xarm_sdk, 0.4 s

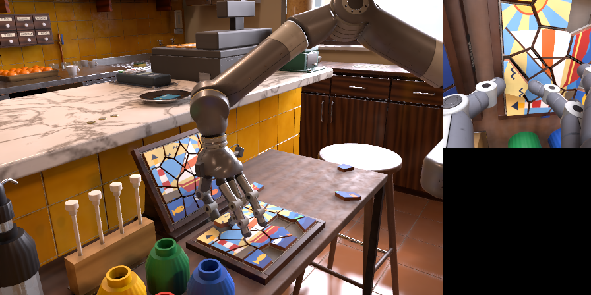R 528 415 55, -12 1 -99, -99 2 12, 33, tips 0 -29 176, 30 95 176, 0 27 178, -30 95 176. Base. Camera -15 1039 517, 62 -71 -33, -76 -65 -3
arm.set_servo_cartesian([527.6, 415.4, 54.7, 173.3, 0.3, -91.3])
arm.set_gripper_position(184)
arm.move_thumb(0.0, -29.4, 175.8)
arm.move_index(30.3, 95.0, 176.5)
arm.move_middle(0.0, 26.9, 177.7)
arm.move_ring(-30.3, 95.2, 176.0)
base.move(0.0, 0.0, 0.0)

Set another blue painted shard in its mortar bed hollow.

arm.set_servo_cartesian([527.1, 415.0, 47.0, 173.3, 0.3, -91.3])
arm.set_gripper_position(102)
arm.move_thumb(0.0, -21.6, 173.4)
arm.move_index(30.3, 94.9, 176.6)
arm.move_middle(0.0, 14.0, 173.7)
arm.move_ring(-30.3, 94.8, 176.2)
